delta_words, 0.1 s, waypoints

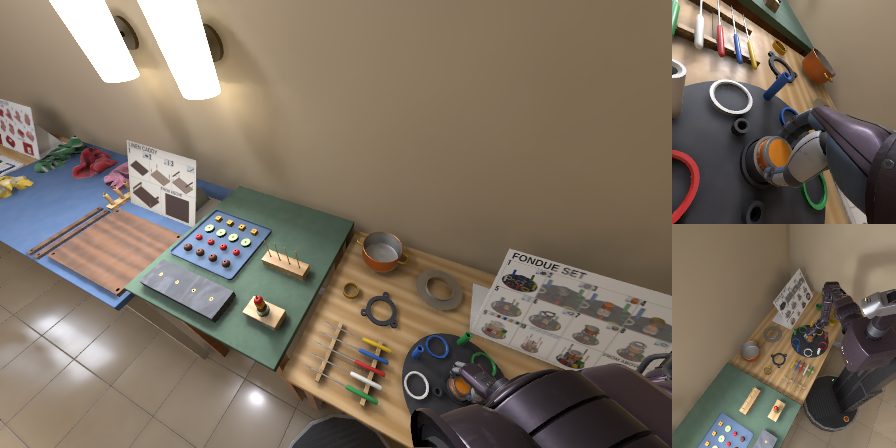R 334 772 133, 2 100 1, -37 0 93, 40, tips 14 12 105, 20 64 105, 5 64 105, -9 36 47, -18 35 42. Base. Head -17 47. Camera 824, 0 73 68, 100 0 0

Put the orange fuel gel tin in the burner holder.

R left 1 down 3 close 14t500516498i499491499m500492498r500500500l501499501 B500500500 E502501
